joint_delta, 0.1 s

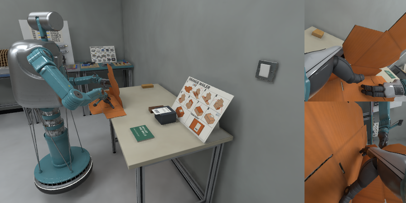R joints 42 40 -72 105 34 -30 -37, 463 -63 781, 62 7 -78, -7 100 4, 96, tips 15 -37 105, 22 131 107, 4 130 108. L joints 7 19 -7 99 88 -45 9, 477 106 882, 1 -97 -25, -100 0 -2, 45, tips 15 -17 124, 21 -76 126, 5 -78 126. Torso joints 300. Base. Camera 309 -1383 1366, 33 86 -40, 93 -36 1

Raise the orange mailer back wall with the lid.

R490497502493490501505500t509502502i503495503m500500500 L473489518493565478346498t500500500i500502500m500502499 B500500500
